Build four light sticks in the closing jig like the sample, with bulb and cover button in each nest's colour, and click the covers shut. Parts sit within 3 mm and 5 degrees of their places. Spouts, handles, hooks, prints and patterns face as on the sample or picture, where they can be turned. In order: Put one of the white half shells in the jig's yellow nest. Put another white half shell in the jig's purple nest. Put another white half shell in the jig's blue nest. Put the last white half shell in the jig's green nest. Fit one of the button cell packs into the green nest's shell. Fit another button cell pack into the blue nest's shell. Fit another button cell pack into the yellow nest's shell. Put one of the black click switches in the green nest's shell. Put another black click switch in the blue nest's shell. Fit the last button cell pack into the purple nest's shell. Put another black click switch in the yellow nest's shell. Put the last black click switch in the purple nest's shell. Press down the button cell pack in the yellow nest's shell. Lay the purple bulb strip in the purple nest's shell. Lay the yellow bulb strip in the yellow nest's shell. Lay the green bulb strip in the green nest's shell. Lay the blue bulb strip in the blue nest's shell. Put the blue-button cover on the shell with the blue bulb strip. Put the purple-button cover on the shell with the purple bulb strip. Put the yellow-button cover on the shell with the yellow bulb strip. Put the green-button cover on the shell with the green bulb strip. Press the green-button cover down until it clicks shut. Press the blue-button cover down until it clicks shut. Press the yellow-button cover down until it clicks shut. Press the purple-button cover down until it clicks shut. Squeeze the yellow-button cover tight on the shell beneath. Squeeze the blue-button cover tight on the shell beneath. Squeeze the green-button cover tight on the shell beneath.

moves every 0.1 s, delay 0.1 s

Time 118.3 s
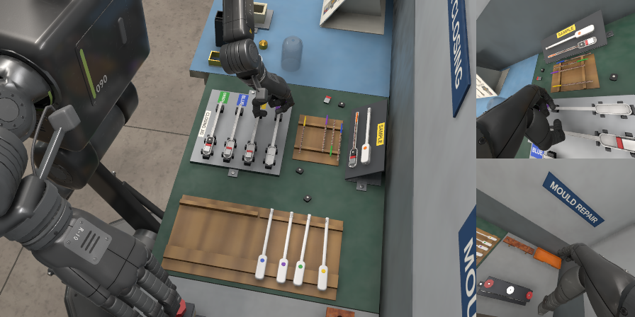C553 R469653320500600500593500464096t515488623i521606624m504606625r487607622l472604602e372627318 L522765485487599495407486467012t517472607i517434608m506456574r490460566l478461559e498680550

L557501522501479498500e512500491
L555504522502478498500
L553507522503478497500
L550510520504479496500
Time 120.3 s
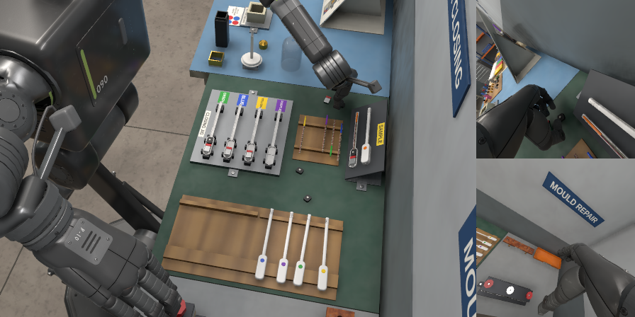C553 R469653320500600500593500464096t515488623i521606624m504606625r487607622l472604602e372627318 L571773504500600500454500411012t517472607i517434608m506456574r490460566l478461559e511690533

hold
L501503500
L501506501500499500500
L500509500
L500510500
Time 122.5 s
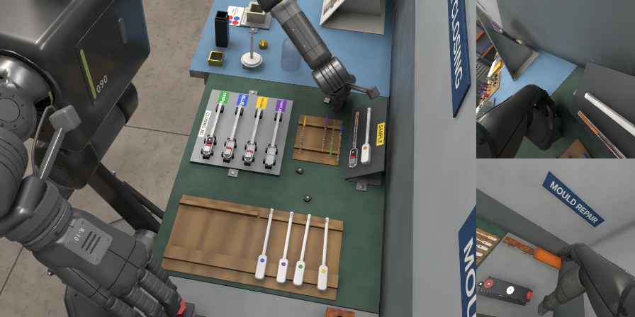C553 R469653320500600500593500464096t515488623i521606624m504606625r487607622l472604602e372627318 L571778504500600500455500411003t517467606i518442608m506456572r490460564l479461557e511692531

Lt500497498m500500497l500499498
Lm500500497r500500497l500499498
L501499501
L500497501m500500497r500499498l500499498
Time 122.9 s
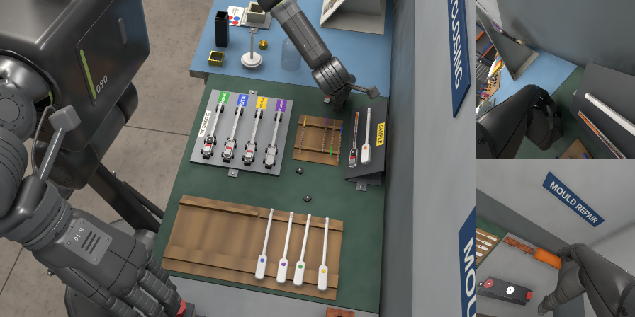C553 R469653320500600500593500464096t515488623i521606624m504606625r487607622l472604602e372627318 L571778504500600500455500411003t518467606i519442608m506456567r491460560l479460554e511692531

L499491500
L498483499499501500500
L491476495498505501500m500499499r499499499l500499499
L479474489497512502500
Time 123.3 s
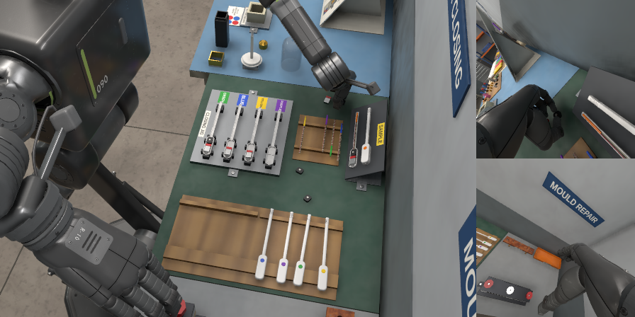C553 R469653320500600500593500464096t515488623i521606624m504606625r487607622l472604602e372627318 L570773504500600499454499411003t518467606i519442608m506456565r491459558l479459553e511690533

L465477482495518503500
L453484478494522504500
L446491474495524505500
L445497472496525505500
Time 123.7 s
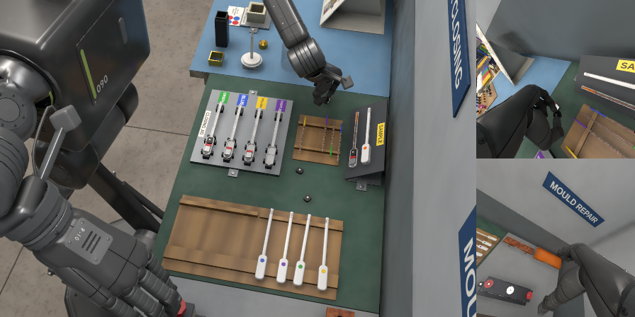C553 R469653320500600500593500464096t515488623i521606624m504606625r487607622l472604602e372627318 L555765497495600494433492426003t518467606i519442608m506455564r490458558l478458552e506684543

L444499470497526505500e491495510
L444500471498526503500e493498507
L444500470499525501500e495504502
L443502471500525500500
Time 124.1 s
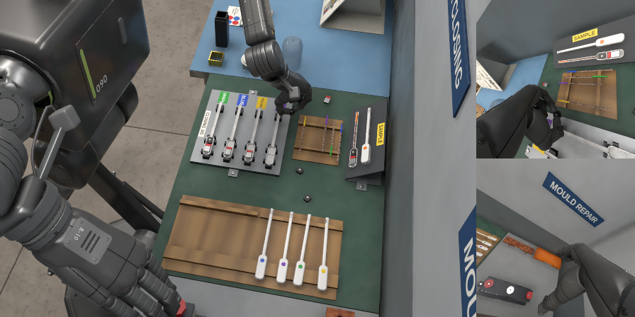C553 R469653320500600500593500464096t515488623i521606624m504606625r487607622l472604602e372627318 L532765485488599494412486454003t518467606i519442608m506455564r490458558l478458552e502682547

L445503471501525498500
L448505473501525496500
L453506475500525495500
L459508479500524494500
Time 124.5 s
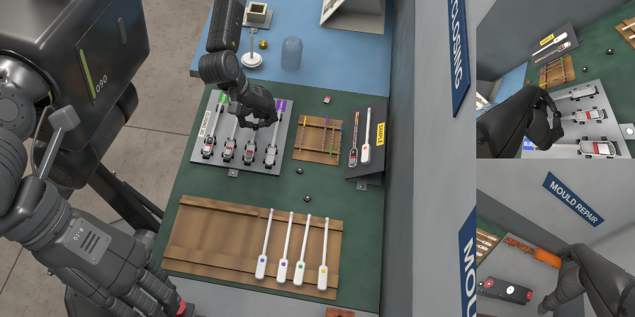C553 R469653320500600500593500464096t515488623i521606624m504606625r487607622l472604602e372627318 L510766474491600499401491487003t518467606i519442608m506455564r490458558l478458552e500688546

L468508484500521494500e496515493
L477508489500517495500
L487505493499512496500
L494504497499507498500
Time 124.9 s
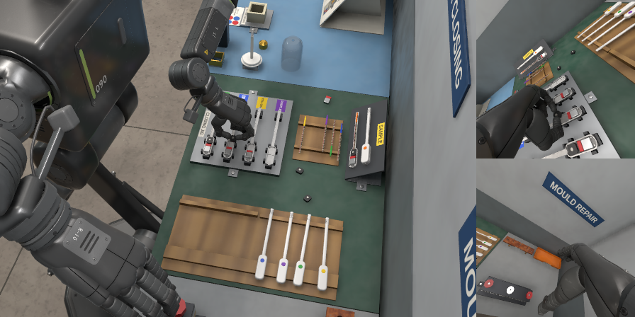C553 R469653320500600500593500464096t515488623i521606624m504606625r487607622l472604602e372627318 L498769468499600501401499514003t518467606i519442608m506455564r490458558l478458552e498694543

L499501499
hold
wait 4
L502500501
hold
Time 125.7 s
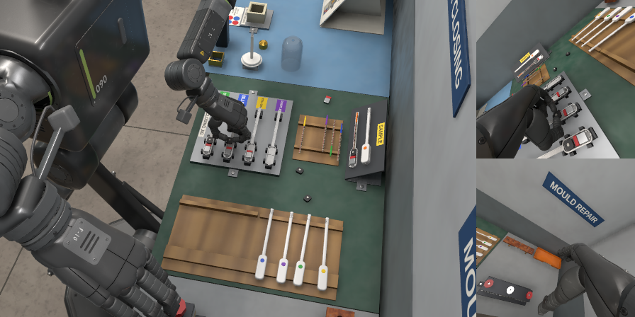C553 R469653320500600500593500464096t515488623i521606624m504606625r487607622l472604602e372627318 L497770467500600500402500518003t518467606i519442608m506455564r490458558l478458552e497695543

L502500500
hold
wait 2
L501502500
L501504501
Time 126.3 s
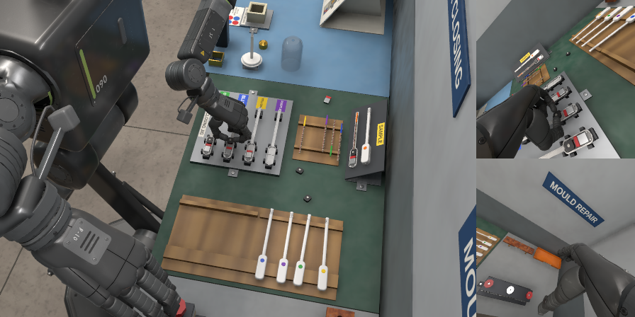C553 R469653320500600500593500464096t515488623i521606624m504606625r487607622l472604602e372627318 L498770468500600500402500517003t518467606i519442608m506455564r490458558l478458552e497695543

L501505501
L501505501500499500500
L501504500
L501504500t500498499i500503499r500499500
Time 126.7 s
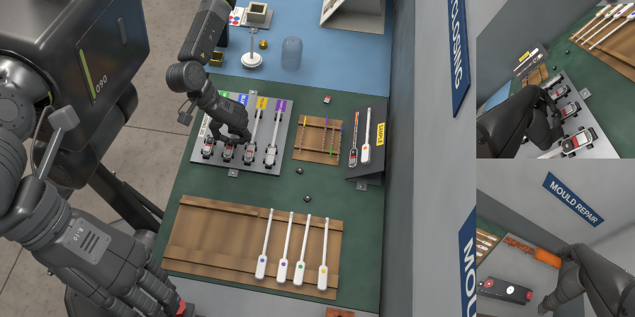C553 R469653320500600500593500464096t515488623i521606624m504606625r487607622l472604602e372627318 L498772468500600500401500517003t518467606i519442608m506455564r490458558l478458552e497695543

Lt500499500i500501500r500499500
L501502500t500501500i500499500r500501500
Lt500502500i500498500r500501500
Lt500503500i500497500
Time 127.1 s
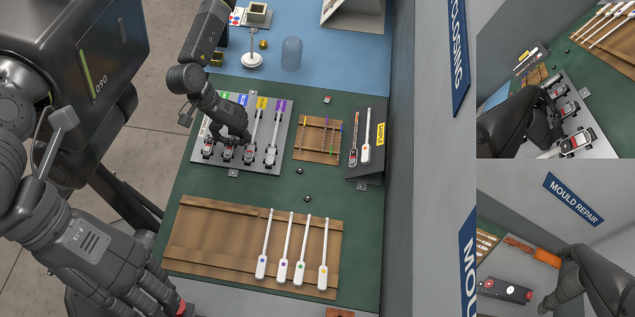C553 R469653320500600500593500464096t515488623i521606624m504606625r487607622l472604602e372627318 L498773468500600500401500517004t518467607i519442608m506455564r490458558l478458552e496696542

Lt500503500i500497500
Lt500503500i500496500
Lt500501500i499496500m500501504r500500502l500501501
L501498501m500500506l500500503
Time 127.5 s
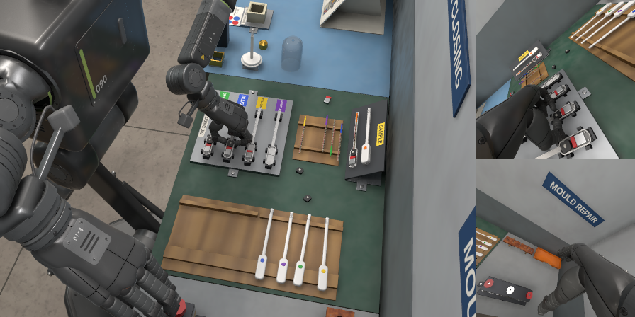C553 R469653320500600500593500464096t515488623i521606624m504606625r487607622l472604602e372627318 L498773468500600500401500517010t518471606i519438608m506455564r490459558l478459552e496696542

L501496501m500501507r500501506l500502505
L502492501m500500506l500501503
L504487502500500501500r500500502
L513484507501501504500t500501500i500499500r500500502l501500502
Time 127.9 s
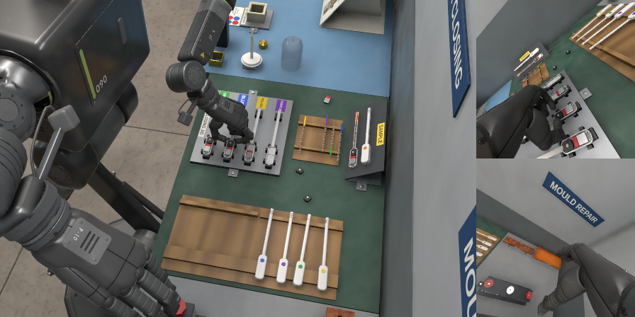C553 R469653320500600500593500464096t515488623i521606624m504606625r487607622l472604602e372627318 L498771468500600500401500517010t518471607i518435608m506457573r490460563l478460556e496696543

L525484514502503508500m500500501r500500502
L538488521502504510500
L547493527502504512500r500500502l500500502
L551497530502504511500
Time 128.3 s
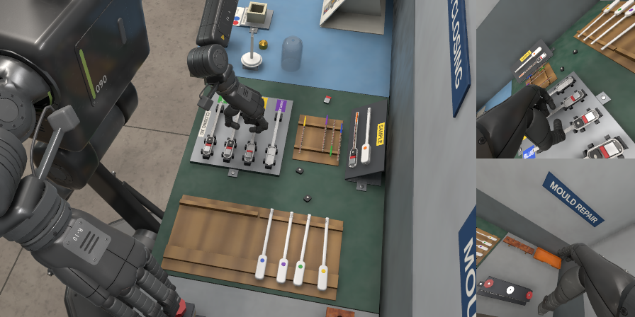C553 R469653320500600500593500464096t515488623i521606624m504606625r487607622l472604602e372627318 L508766474489599503403489520011t518472607i518434608m506456574r490460565l479460558e498684549

L553498531502504510500
L552498530501504507500l501501500
L552499531501504504500
L551500531500505501500e501485503
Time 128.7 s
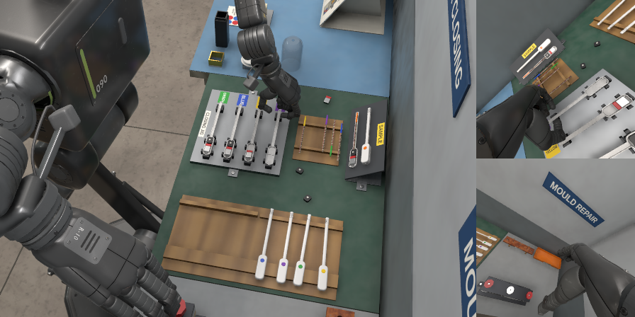C553 R469653320500600500593500464096t515488623i521606624m504606625r487607622l472604602e372627318 L525765485478597506406477525012t518472607i518434608m506457574r490460566l478461560e498671554

L549501531499505498500
L548503531499505495500
L544507529498504493500
L539510526497504491500
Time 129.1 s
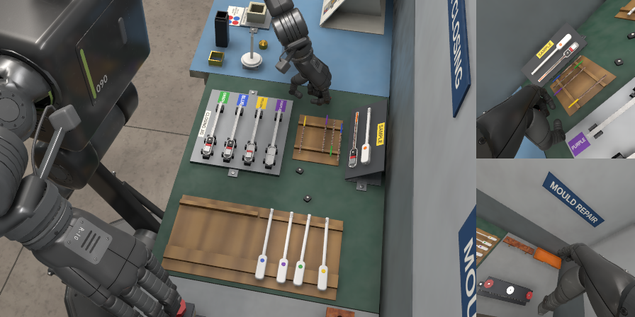C553 R469653320500600500593500464096t515488623i521606624m504606625r487607622l472604602e372627318 L548766499481598506407480532012t518472607i518434608m506456574r490460566l479461559e498667555

L533513522496504489500
L526514518496504489500
L519512512497503491500
L512508508498502494500
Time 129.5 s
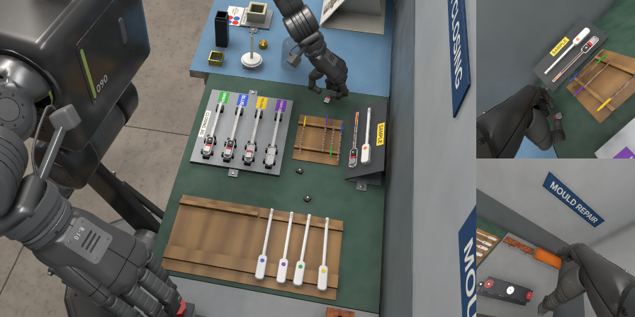C553 R469653320500600500593500464096t515488623i521606624m504606625r487607622l472604602e372627318 L560771506494600502407493537012t518472607i518434608m506456574r490460566l479461559e498669555

L506505503499501496500
L503502502
L501500500
hold
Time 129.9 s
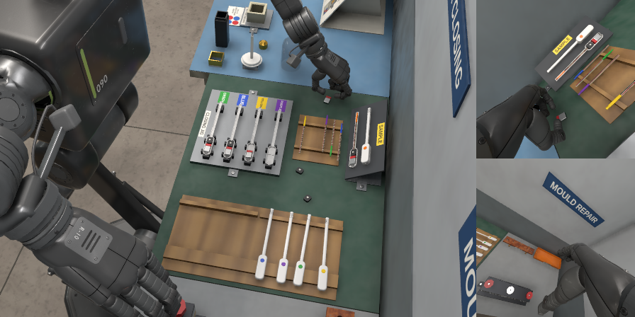C553 R469653320500600500593500464096t515488623i521606624m504606625r487607622l472604602e372627318 L563773509500600500408500539012t518472607i518434608m506456574r490460566l479461559e498671554

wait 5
L499500499
hold
hold
hold
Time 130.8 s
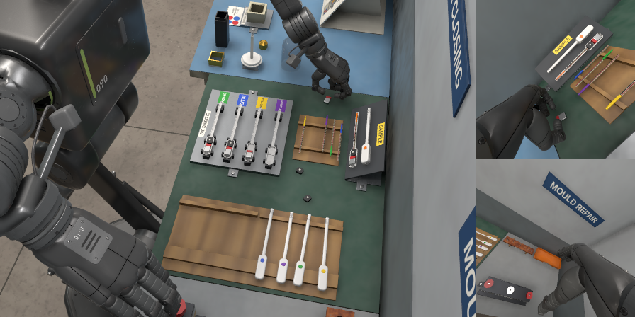C553 R469653320500600500593500464096t515488623i521606624m504606625r487607622l472604602e372627318 L563773508500600500408500539012t518472607i518434608m506456574r490460566l479461559e498671554

L500502500500501500500
L500506500500502500500
L500509499500503500500
L500510499500503500500
L500508499
